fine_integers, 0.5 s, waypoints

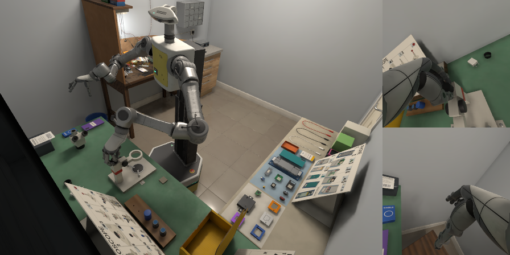R 603 -278 204, 35 -3 -94, 85 -42 32, 104, tips 9 -10 133, 25 112 135, 6 113 135, -11 113 131. L 579 422 185, 0 0 -100, -86 -51 0, 22, tips 15 -32 134, 26 -69 135, 6 -72 135, -10 -43 64. Base. Camera 673 1176 956, -46 -64 -62, -84 54 7
60341,-27789,20447,24478,15575,4161,10370,876,-999,13307,2487,11232,13489,649,11273,13533,-1135,11313,13133,57949,42199,18473,-27248,15624,-33,2235,1545,-3173,13427,2561,-6904,13474,634,-7152,13522,-1041,-4327,6449,0,0,0

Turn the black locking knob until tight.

60300,-27808,20456,24471,15572,4160,10370,877,-993,13308,2491,11221,13493,655,11266,13535,-1140,11305,13136,57897,42147,18573,-23204,21167,14,674,1945,-7173,11627,2261,-5104,12874,534,-5052,12622,-1045,-4510,6048,6,5,4
